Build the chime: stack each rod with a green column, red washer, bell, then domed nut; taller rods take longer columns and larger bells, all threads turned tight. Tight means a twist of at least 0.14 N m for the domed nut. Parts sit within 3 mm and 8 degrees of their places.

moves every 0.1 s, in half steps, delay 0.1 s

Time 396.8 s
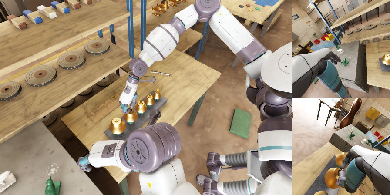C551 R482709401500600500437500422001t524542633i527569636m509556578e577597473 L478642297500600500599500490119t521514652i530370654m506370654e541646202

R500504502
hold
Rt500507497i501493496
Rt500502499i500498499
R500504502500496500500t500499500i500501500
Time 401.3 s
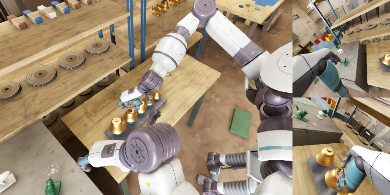C551 R482710401500600499401500513003t524540633i527574636m509554593e577608479 L477642297500600500599500490119t521514652i530370654m506370654e541647202

R500500500500506500500t500503500i500495500
R500500500500512500500t500498500i500497500
R500500500500522500500t500502498i500497498m500500499
R500502500500542500500t501506497i501494496m500500496e474494472
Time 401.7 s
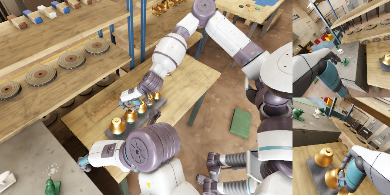C551 R482710401500600499402500520001t524541634i527570636m509554593e576608478 L477642297500600500599500490119t521514652i530370654m506370654e541647202

R502502500502560500500t502509496i502492495
R502500500502582498500m500500496e445492436
R502500498502598498500t501509497i502491495m500500496
R500500498502606498500m500500496e431504415
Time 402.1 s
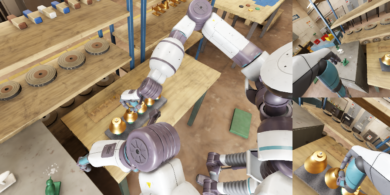C551 R483710402500600498423501564000t525542633i528570636m509554588e569607470 L478642297500600500599500490119t521514652i530370654m506370654e541647202

R500502498502608498500m500500496
R500502498502608498500m500500496e440520421
R500502498503608497500
R500502498503608497500m500500496
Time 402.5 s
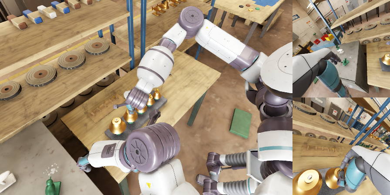C551 R483710401499600498491502600000t524542633i528570636m509554583e556610455 L478642297500600500599500490119t521514652i530370654m506370654e541647202

R500502498502608498500e460542450
R500502498500606498500
R498502498500606498500m500502499
R498504498500608498500e484542488
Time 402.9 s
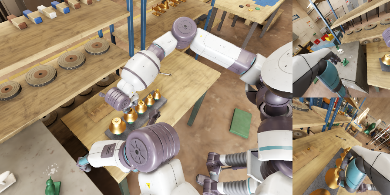C551 R484710401499600499564502577000t524543633i528570636m509554579e548618446 L477642297500600500599500490119t521514652i530370654m506370654e541646202

R498504498500608498500
R498502498498608498500
R498502500498608498500e509526531
R498504500498608500500
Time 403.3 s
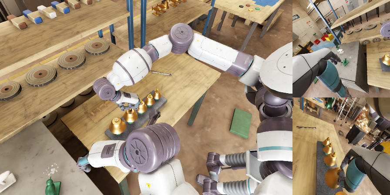C551 R483710400499600500600501509000t524543633i528570636m509556579e547626446 L477642297500600500599500490119t521514652i530370654m506370654e541647202

R498504500498608500500
R498502500498608500500
R498502500498608500500e552494579
R498502500498608502500
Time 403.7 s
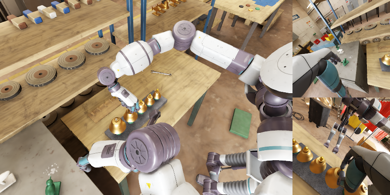C551 R483710400500600502577501436000t524543633i528570636m509556579e552628458 L477642297500600500599500490119t521514652i530370654m506370654e541647202

R498502502496608501500
R498502502496608501500
R498502502498608502500e573452566
R498502502497608503500
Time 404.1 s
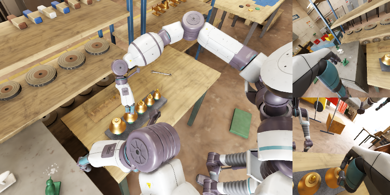C551 R482710401501600501510501401000t524543633i528570636m509556579e566624474 L478642297500600500599500490119t521514652i530370654m506370654e541647202

R498502502497606503500
R500502502497590503500e540390488
R500502500497568503500
R500502500498538502500
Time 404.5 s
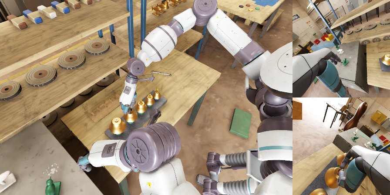C551 R482710401500600500444500417000t524542633i528570636m509556579e577605477 L478642297500600500599500490119t521514652i530370654m506370654e541647202

hold
hold
hold
Rt501506498i501493496
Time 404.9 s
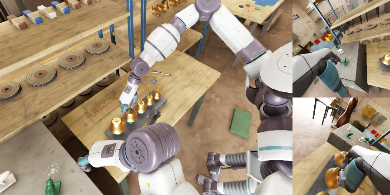C551 R482710401500600499435499424000t524542633i528570636m509556579e578597474 L477642297500600500599500490119t521514652i530370654m506370654e541647202

R500502500502498502500t500502500i500497499
R500502500502494502500t500499500i500501500
R500502500500488500500
R500504502500470500500t500499500i500502500
